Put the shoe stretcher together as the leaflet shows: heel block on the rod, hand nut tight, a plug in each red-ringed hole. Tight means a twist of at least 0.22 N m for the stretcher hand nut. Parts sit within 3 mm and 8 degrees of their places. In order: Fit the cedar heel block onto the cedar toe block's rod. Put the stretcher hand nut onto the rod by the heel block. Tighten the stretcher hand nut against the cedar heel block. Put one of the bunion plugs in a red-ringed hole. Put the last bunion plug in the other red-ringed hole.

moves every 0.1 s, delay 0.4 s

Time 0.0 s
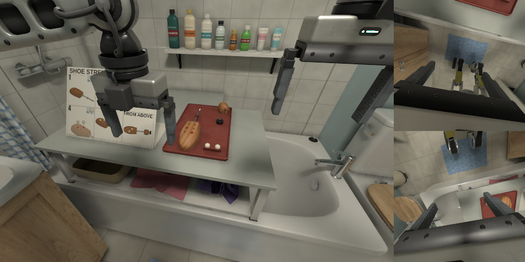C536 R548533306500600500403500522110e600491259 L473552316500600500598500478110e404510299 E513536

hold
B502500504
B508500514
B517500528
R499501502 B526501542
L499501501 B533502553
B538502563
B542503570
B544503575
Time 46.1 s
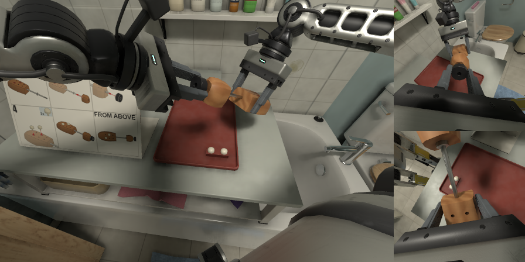C547 R532569341458587473445500583073e605522304 L502543322571551548528543414034e403499259 E474546

L500501499539530529500
L501502499539530528500
L500502499539530528500
L500501499539530529500e501501501
L500501499539530529500
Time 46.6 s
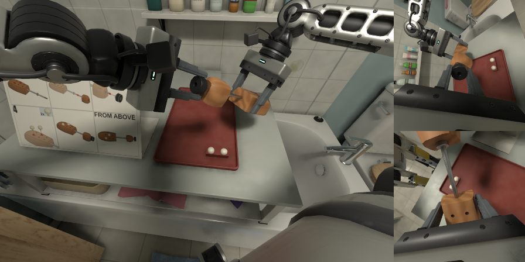C547 R532569341458587473445500583073e605522304 L502543322571551549471584454034e403500259 E474546

L501501499540530529500
L500501499540529529500e501501501
L500501499540529529500
L500501500540530529500
L500501500540530528500e501500501
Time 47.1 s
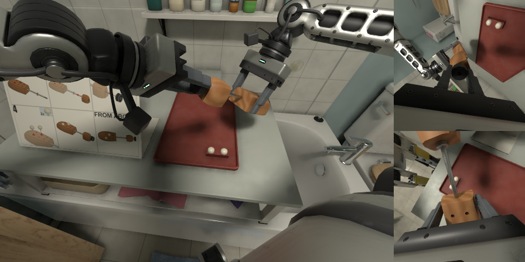C547 R532569341458587473445500583073e605522305 L502543322571551548430552549034e402503260 E474546

L500501500540530528500
L501501499540530529500
L501501499539530529500
L501501499539530528500
L501501499539530528500e501500501
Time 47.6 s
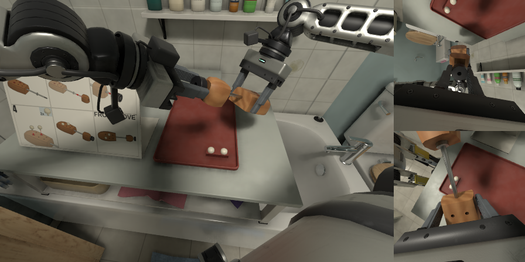C547 R532569341459587473445500584073e605522304 L502543322571552548465466587034e402504260 E474546

L501501499539531529500
L501501499539531529500
L500502499539530529500e501500501
L500502499539529529500
L500501499540529529500
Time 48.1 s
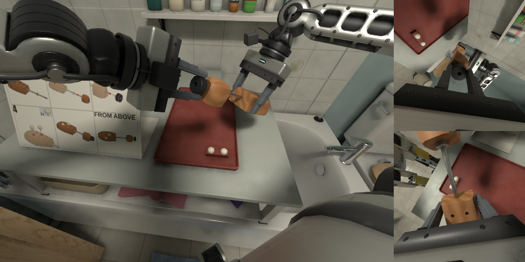C547 R532569341458587473445500584073e605522304 L502543322571551549535415539034e402504260 E474546

L500501500540530529500
L500501500540530530500
L500501500537527527500e503496500
L500501499523517518500
L500500499509507507500
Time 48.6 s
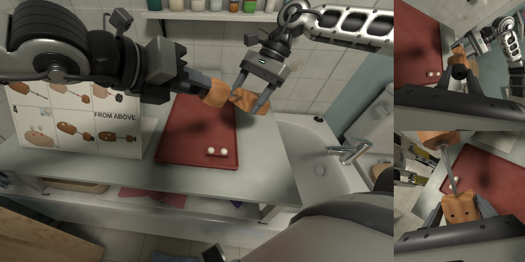C547 R532569341458587473445500583073e605522305 L503543322571551549570441460034e401505260 E474546

hold
hold
L501500500499500500523
hold
hold
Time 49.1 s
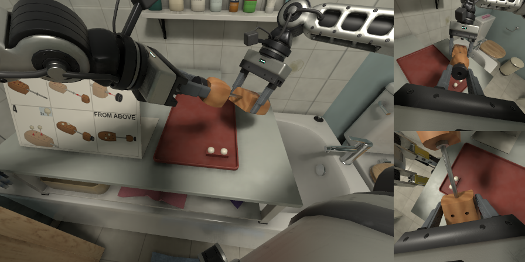C547 R532569341459587473445500583073e605522305 L502543322571552548553507416034e402504260 E474546

hold
L500500500498498499500
L500500500484488489500
L500500500470477479500
L499500500462472474500e500499500
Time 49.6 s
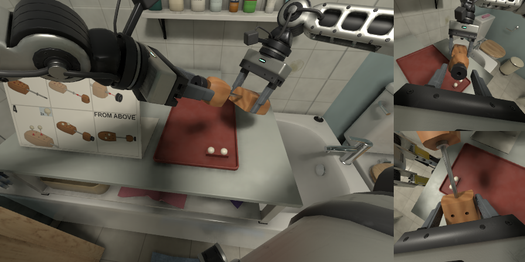C547 R532569341458587473445500583073e605522305 L503543322571552548553506415057e402504260 E474546

L500500499461471473500
L500500500461471473500
L500500500461471473500
L499500500461471473500e500500499
L501501500463473475500
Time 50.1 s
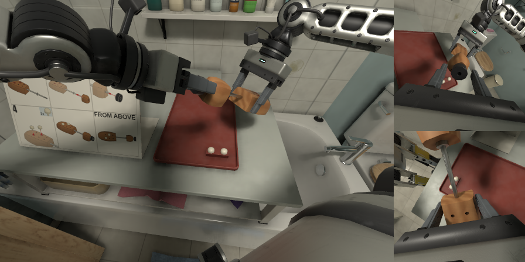C547 R532569341458587473445500583073e605522305 L503543322570552548570463438057e402504260 E474546

L508505504477483484500
L514510509491493494500
L511509508
L505504504
hold
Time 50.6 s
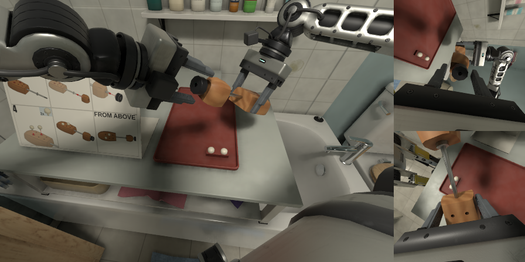C547 R532569341458587473445500583073e605522305 L503543322570553548550416519057e402504260 E474546

hold
L500500500500500500496
hold
L500500500500500500496
hold
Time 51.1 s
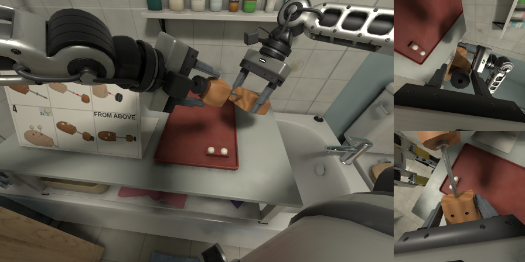C547 R532569341458587473445500583073e605522305 L507546325570553548544415529057e406505264 E474546

L500500499500500500496
hold
L500501499500501500497
hold
L500500500500500500511
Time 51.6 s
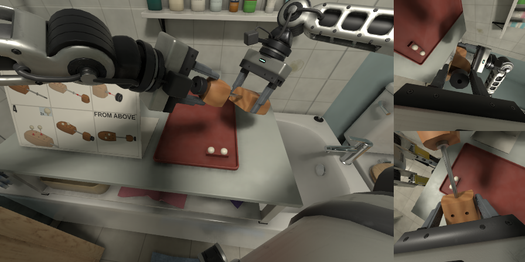C547 R532569341459587473445500583073e605522305 L507546325570553548544415529049e406505264 E474546

hold
hold
hold
L499499499
L492493494
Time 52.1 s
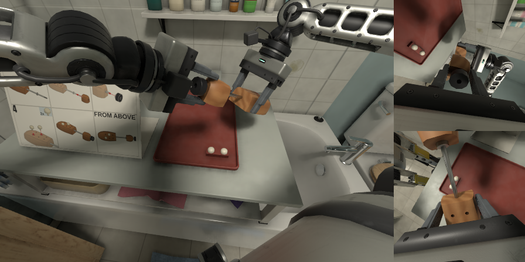C547 R532569341459587473445500583073e605522305 L507546325570552548544415529058e406505264 E474546

L485488490498498498496
L488491492485489490500e490494489
L496497497472480481496e497496496
L500500500465475476496e500498499
L500500500464473475496
L500499499464473475496
